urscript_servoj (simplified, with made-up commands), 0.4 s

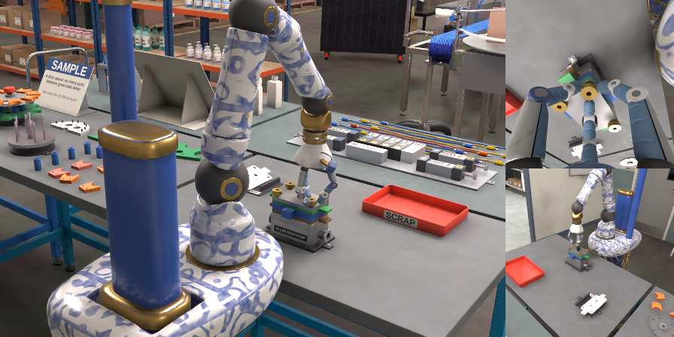R joints 28 7 25 133 -3 41 -121, 372 -21 138, 0 1 -100, -50 87 1, 27, tips 0 -22 146, 18 11 146, -19 10 146. Torso joints 579. Base. Camera -877 -813 784, 73 58 -36, 62 -79 1
servoj([0.4923, 0.1197, 0.4372, 2.3180, -0.0585, 0.7145, -2.1089])
rq_move(207)
set_thumb([0.000, -0.022, 0.146])
set_index([0.018, 0.011, 0.146])
set_middle([-0.019, 0.010, 0.146])
set_torso([0.579])
set_base([0.000, 0.000, 0.0000])

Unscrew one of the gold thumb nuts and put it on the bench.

servoj([0.3928, 0.1048, 0.3352, 2.3138, -0.0408, 0.7240, -1.1494])
rq_move(202)
set_thumb([0.000, -0.023, 0.147])
set_index([0.020, 0.011, 0.146])
set_middle([-0.020, 0.011, 0.147])
